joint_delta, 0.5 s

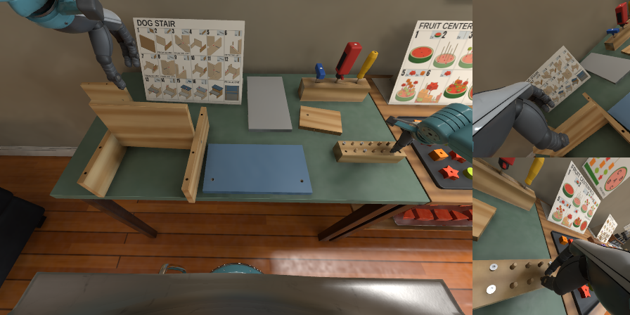R joints 42 65 -47 90 35 -67 73, 513 -511 871, 0 0 -100, 71 -71 0, 0, tips 15 37 124, 17 55 125, 6 44 64. L joints 81 49 -47 119 61 -102 53, 494 230 1143, 1 -1 -100, -100 1 -1, 58, tips 15 -10 124, 21 -83 125, 4 -83 125. Torso joints 325. Base. Camera 133 1 1368, 56 1 -83, 2 -100 0

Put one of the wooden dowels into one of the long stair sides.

R578547553572580377440501t501511496i502488495m500500499 Lt500500500i501500500
